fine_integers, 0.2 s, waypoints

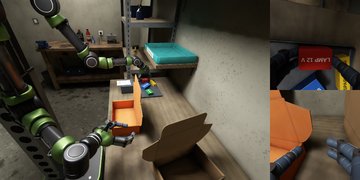R 476 -285 141, 87 37 -34, 38 -92 -3, 44, tips 0 -31 145, 12 30 147, -12 30 147. L 688 371 38, 13 18 -97, 99 3 14, 56, tips 0 37 145, 12 -36 147, -12 -36 146. Base. Camera 453 -649 599, 12 83 -55, 99 -13 1
47598,-28473,14071,-23468,-4364,-16373,4426,0,-3141,14544,1152,2974,14686,-1152,3016,14683,68810,37057,3755,-21415,-22259,-3457,5607,0,3719,14536,1151,-3622,14656,-1152,-3575,14639,0,0,0

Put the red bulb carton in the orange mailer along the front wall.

47582,-28468,14024,-23468,-4362,-16370,4464,0,-3167,14540,1152,2966,14692,-1151,3089,14748,68815,36966,5110,-21571,-22238,-3392,4120,0,2973,14444,1151,-3002,14568,-1151,-2915,14550,-18,-53,-2
